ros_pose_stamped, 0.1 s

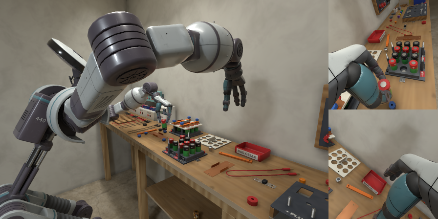R 583 -637 312, 0 0 -100, 100 0 0, 119, tips 21 -14 152, 30 130 154, 6 130 155. L 618 -165 154, -22 -14 -96, -43 90 -3, 13, tips 22 -34 153, 24 -80 155, 9 -56 79. Base. Camera -193 -966 464, 70 69 -20, 70 -72 -3
right_pose: {position: {x: 0.5828, y: -0.6365, z: 0.3117}, orientation: {x: 0.707, y: 0.707, z: -0.001, w: 0.000}}
right_gripper: {position: 0.1190}
right_thumb: {thumb_x: 0.0213, thumb_y: -0.0135, thumb_z: 0.1519}
right_index: {index_x: 0.0300, index_y: 0.1296, index_z: 0.1536}
right_middle: {middle_x: 0.0057, middle_y: 0.1303, middle_z: 0.1545}
left_pose: {position: {x: 0.6180, y: -0.1651, z: 0.1543}, orientation: {x: 0.219, y: -0.967, z: 0.045, w: 0.126}}
left_gripper: {position: 0.0135}
left_thumb: {thumb_x: 0.0219, thumb_y: -0.0341, thumb_z: 0.1528}
left_index: {index_x: 0.0241, index_y: -0.0798, index_z: 0.1549}
left_middle: {middle_x: 0.0088, middle_y: -0.0562, middle_z: 0.0789}
base: {forward: 0.0000, left: 0.0000, turn_left: 0.000}

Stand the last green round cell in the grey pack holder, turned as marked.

right_pose: {position: {x: 0.5826, y: -0.6366, z: 0.3117}, orientation: {x: 0.707, y: 0.707, z: 0.000, w: 0.000}}
left_pose: {position: {x: 0.6038, y: -0.2260, z: 0.1587}, orientation: {x: 0.232, y: -0.957, z: 0.047, w: 0.169}}
left_gripper: {position: 0.0000}
left_thumb: {thumb_x: 0.0249, thumb_y: -0.0576, thumb_z: 0.1460}
left_index: {index_x: 0.0275, index_y: -0.0558, index_z: 0.1468}
left_middle: {middle_x: 0.0088, middle_y: -0.0563, middle_z: 0.0789}
